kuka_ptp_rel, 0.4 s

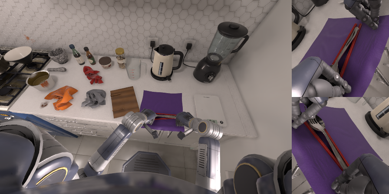R joints 14 -20 -5 119 19 -71 -38, 336 -168 448, -4 -2 -100, 89 46 -4, 0, tips 14 49 124, 23 51 126, 2 46 125, -12 47 122, -28 49 110. L joints -26 -10 -10 112 -4 -67 3, 333 9 447, -3 2 -100, -84 54 4, 0, tips 16 -52 123, 27 -48 125, 5 -40 121, -10 -43 56, -22 -42 51. Torso joints 725. Base. Head 6 57. Camera 100 7 1096, 54 5 -84, 10 -100 0

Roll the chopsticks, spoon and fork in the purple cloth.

R: PTP_REL {A1 0.12, A2 -0.37, A3 0.44, A4 0.30, A5 0.29, A6 -0.33, A7 -0.45}
L: PTP_REL {A1 -0.32, A2 -0.11, A3 -0.45, A4 0.18, A5 -0.35, A6 -0.34, A7 0.37}
